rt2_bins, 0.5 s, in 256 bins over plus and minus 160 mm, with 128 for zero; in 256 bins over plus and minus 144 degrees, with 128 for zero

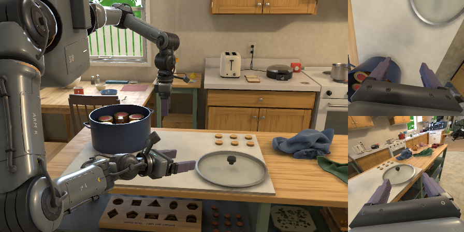R 376 -2 203, 79 58 -21, 59 -80 0, 84. L 322 395 234, 0 0 -100, -9 -100 0, 78. Base. Camera 342 -867 665, 1 94 -34, 100 -1 0

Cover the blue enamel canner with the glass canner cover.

0 128 128 128 128 128 128 28 195 96 104 128 128 128 86 128 128 128
